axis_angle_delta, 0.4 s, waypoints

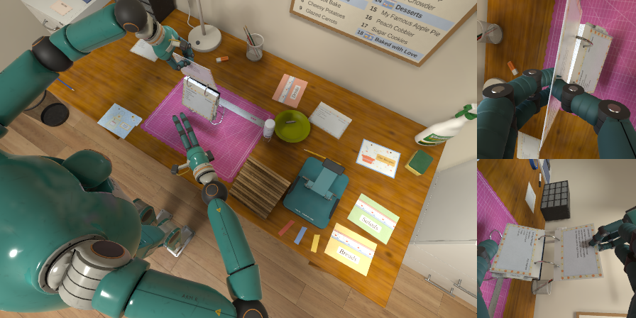R 395 -120 284, 47 87 -15, 17 8 98, 120, tips 0 -69 145, 12 68 146, -12 68 147. L 595 6 337, 39 -16 -90, -91 -17 -37, 0, tips 0 1 143, 12 -4 145, -12 -6 147. Base. Camera 218 -458 948, 28 20 -94, 55 -83 -1

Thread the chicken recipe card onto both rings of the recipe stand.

right position: 0.1 0.0 0.0; rotation: -0.35 0.26 -0.90 0.6; index: 0.0 0.0 0.0; middle: 0.0 0.0 0.1
left position: -0.6 0.1 -0.2; rotation: -0.36 -0.13 -0.93 1.6; thumb: 0.0 -0.9 -0.5; index: 0.0 1.0 -0.5; middle: 0.0 1.2 -0.6
base: 0.0 0.0 0.0
